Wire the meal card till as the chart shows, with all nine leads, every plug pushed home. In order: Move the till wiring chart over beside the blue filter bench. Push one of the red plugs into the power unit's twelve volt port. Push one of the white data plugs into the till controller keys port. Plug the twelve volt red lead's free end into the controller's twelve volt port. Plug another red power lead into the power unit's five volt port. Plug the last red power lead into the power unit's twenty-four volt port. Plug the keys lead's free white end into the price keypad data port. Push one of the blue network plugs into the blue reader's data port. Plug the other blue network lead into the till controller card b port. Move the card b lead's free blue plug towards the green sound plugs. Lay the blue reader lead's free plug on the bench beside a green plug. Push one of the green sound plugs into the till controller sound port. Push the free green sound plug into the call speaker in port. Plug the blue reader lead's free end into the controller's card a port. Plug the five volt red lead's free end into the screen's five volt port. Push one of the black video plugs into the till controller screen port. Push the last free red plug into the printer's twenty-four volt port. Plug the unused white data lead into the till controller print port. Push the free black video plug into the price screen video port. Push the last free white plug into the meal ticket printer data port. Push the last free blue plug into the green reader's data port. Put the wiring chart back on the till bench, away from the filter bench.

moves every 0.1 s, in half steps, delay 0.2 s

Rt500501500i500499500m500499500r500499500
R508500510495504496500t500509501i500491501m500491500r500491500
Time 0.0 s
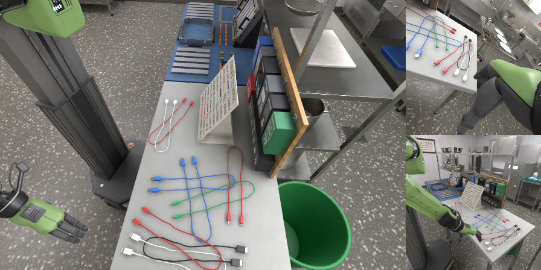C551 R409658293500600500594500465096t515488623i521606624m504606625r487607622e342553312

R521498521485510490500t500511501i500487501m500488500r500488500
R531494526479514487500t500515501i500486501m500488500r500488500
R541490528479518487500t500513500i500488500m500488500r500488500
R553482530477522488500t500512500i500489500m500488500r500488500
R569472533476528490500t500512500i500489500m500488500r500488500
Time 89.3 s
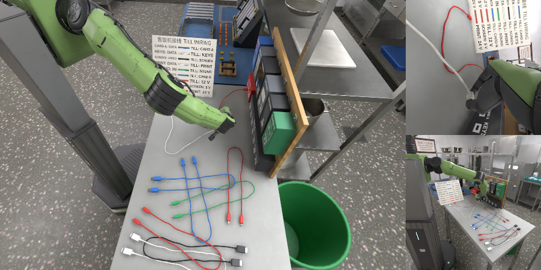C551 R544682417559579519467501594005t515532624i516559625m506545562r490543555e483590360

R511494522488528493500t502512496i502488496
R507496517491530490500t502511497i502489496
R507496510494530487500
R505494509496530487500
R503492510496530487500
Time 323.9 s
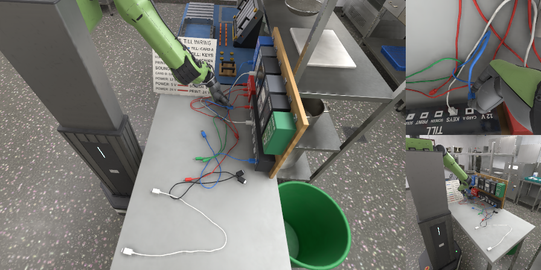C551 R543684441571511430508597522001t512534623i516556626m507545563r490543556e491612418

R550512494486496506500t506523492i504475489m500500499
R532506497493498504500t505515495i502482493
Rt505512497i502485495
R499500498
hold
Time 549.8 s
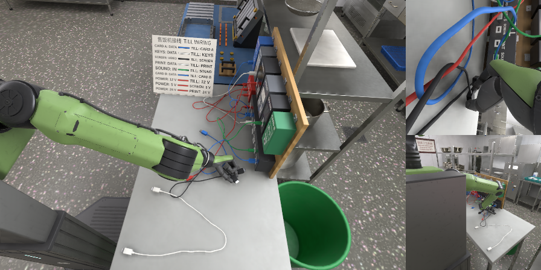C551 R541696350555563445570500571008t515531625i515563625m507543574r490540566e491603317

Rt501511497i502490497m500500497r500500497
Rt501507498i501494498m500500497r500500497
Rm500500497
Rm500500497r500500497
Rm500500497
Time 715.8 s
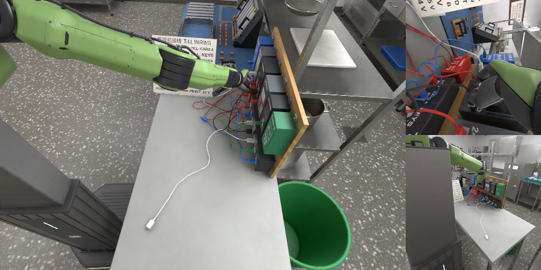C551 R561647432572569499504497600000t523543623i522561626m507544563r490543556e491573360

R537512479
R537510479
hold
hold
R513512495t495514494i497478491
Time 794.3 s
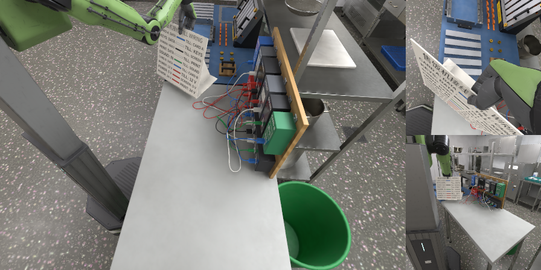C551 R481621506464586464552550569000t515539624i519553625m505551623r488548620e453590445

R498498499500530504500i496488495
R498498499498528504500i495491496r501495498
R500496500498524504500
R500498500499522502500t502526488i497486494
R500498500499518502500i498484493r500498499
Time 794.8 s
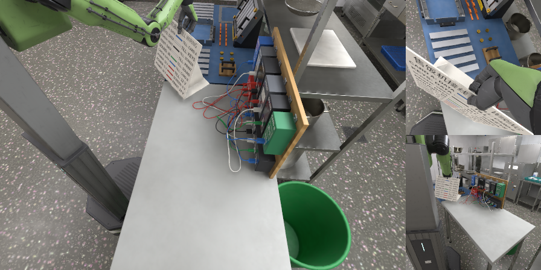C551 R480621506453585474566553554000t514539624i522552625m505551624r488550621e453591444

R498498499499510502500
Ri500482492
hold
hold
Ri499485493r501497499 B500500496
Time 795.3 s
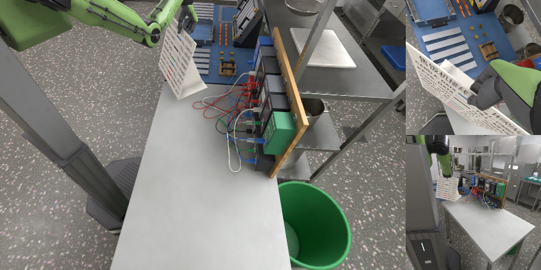C551 R480621506450584479571554546000t514539624i521552625m505551623r487549621e453591444

B500500485
B500500470
R501498498i494490495 B500500455
R502498496t502527488i494492496r501494497 B500500443
B500500435
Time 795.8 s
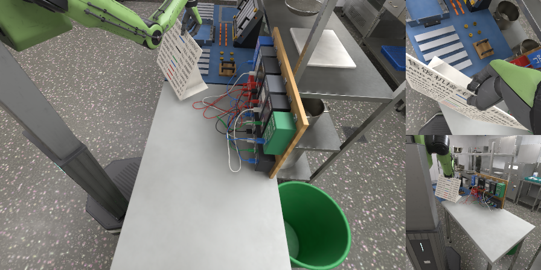C551 R487621500449584482573554542000t515538624i526549625m505551623r488551622e456591441

R499498497500502500500t503526488i498485493 B500500431
Ri498483492r500498499 B500500431
B500500434
R498498502 B500500441
B500500451
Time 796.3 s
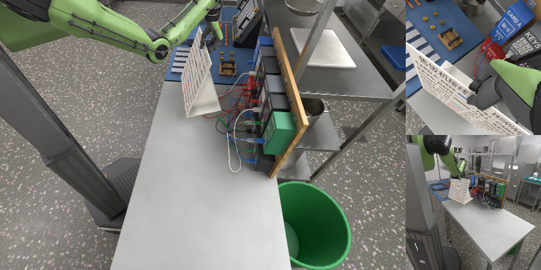C551 R510621469446584496582553522000t515539624i523552625m505551623r488549621e464592420

B500500464
R498498502 B500500479
R498498504
R498498506500498500500
hold
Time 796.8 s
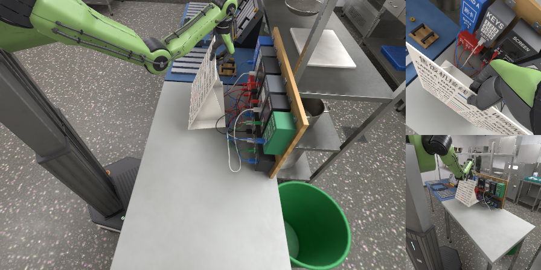C551 R519621449446584504584553510000t515539624i522552625m505551623r488548621e467592405

hold
hold
R505498478498500498500
R512500460494502498500
R518506453494504498500
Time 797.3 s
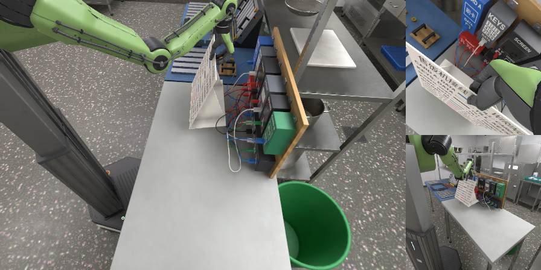C551 R519621449447585503584553510000t515539624i522552625m505551623r488549621e467592405

R526514455494502498500
R529528467494502498500
R529538481496502498500t504526488i498484493r501497498
R518536491
R506530496
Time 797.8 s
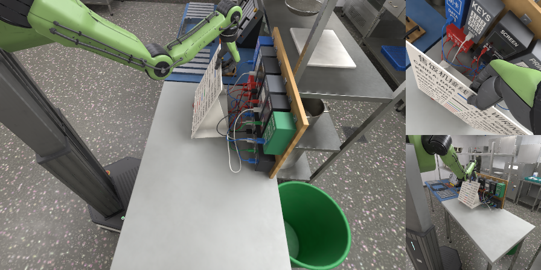C551 R525626439449586500586551506000t515539624i522552625m505551623r488549621e469593399

R500522498
R500516498
R508512498
R516510499498500500500
R522508501
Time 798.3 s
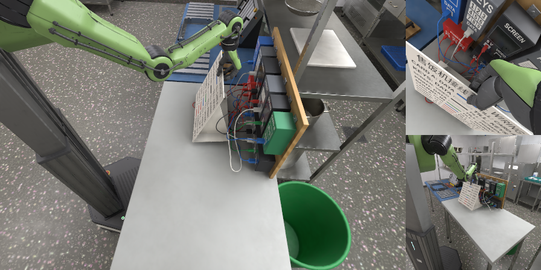C551 R527633438449586499586551505000t515539624i523552625m505551623r488549621e470594398

R522508499
R512506498
hold
hold
Rt503520492i497489495m500496498r500497499
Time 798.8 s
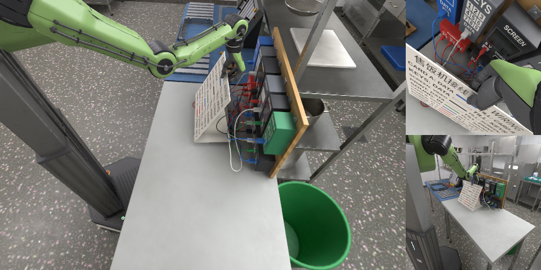C551 R531634438449586499586551505000t515539624i523551625m505551624r488550621e472591399

Rt501507498i499496499m500499500r500499500
Rt500499500i500501500m500501500r500501500
Rt500498500i501502500m500502500r500502500
Rt500498500i501504500m500504500r500504500
Rt501497500i501505500m500505500r500505500
Rt501489499i500514500m500513501r501510500
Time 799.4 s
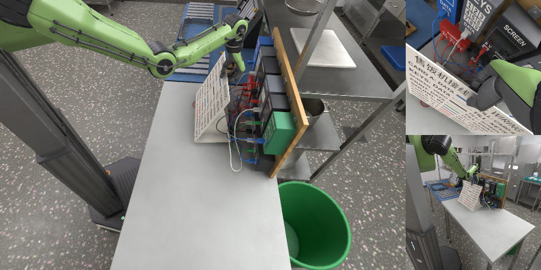C551 R531635438449586499586551505003t515535625i524553625m505553624r488552621e472591399

Rt500489499i499513500m500512501r500514500
Rt500493500i498510500m499509501r500512500
Ri498504500
R502498500t500498500i498503500m499504500r500505500
R506492500
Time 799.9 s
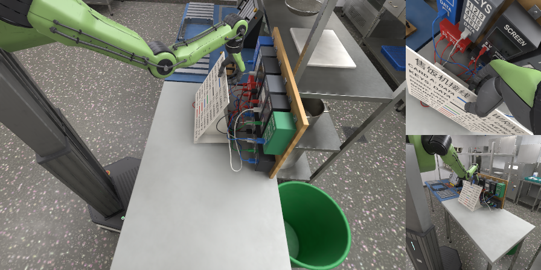C551 R531635438449586499586551505028t515525624i522568625m504567625r488568621e472591399

R510482500t500497500i499503500m500504500r500504500
R516466501500500500500
R522452501t500496500i500504500m500504500r500504500
R526442501500500500500t500497500
R524440499
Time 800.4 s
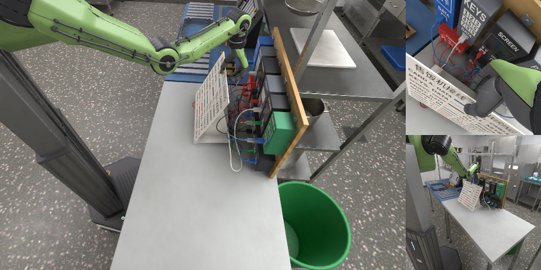C551 R535628438450586498586550505036t515521624i521572625m504572625r488573621e476586400

R516460499500500500500
hold
hold
hold
R486482507504514498500t500491500i500508500m500509500r500508500
R473466515508526496500t500490500i500510500m500510500r500510500
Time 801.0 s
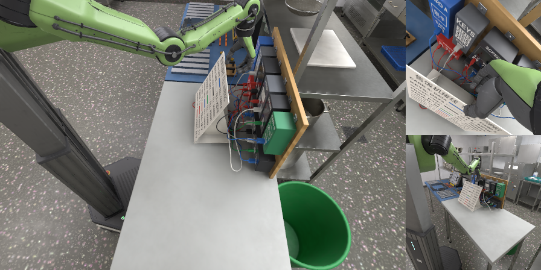C551 R538619438450586498586550504040t515519624i521574625m504574625r488575621e480581401

R461468521512534494500
R453476524516540495500
R449486524520542493500
R451490522522540491500
R451494520524538495500
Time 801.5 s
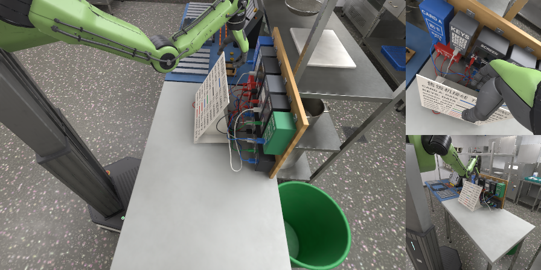C551 R530613443457588521587547484059t515510624i521584625m504584625r488585621e471591400

R451498520524538497500
R451502520526536499500
R453502520526532501500
R459504518522526501500
R467506513518520501500
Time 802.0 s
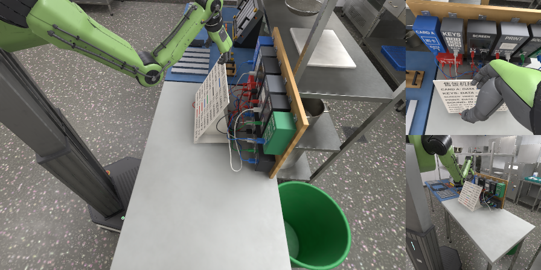C551 R517612450474580554580549465059t515510624i521584625m504584625r488585621e456604399

R482504507512512500500
R494502504
hold
hold
hold
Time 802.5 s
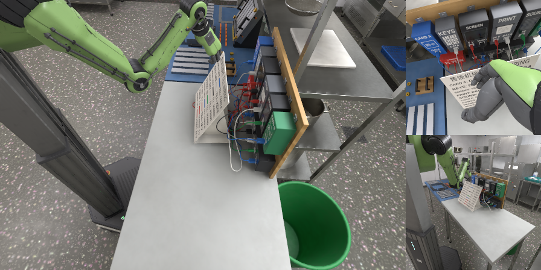C551 R512612452482573566575554461059t515510624i521584625m504584625r488585621e450607399

hold
hold
hold
hold
R500500502
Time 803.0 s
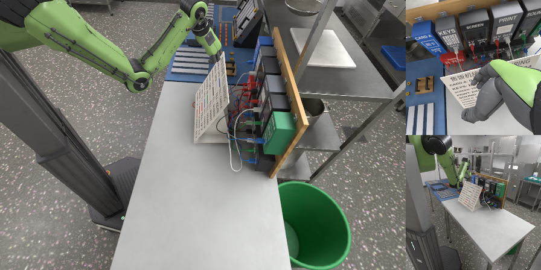C551 R512612452482573566575554461059t515510624i521584625m504584625r488585621e450607399

hold
hold
hold
hold
hold
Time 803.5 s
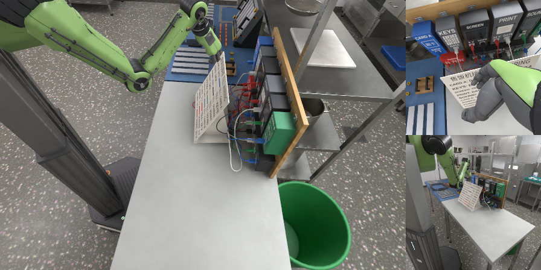C551 R512612453481573566575554461059t515510624i521584625m504584625r488585621e450607399

done
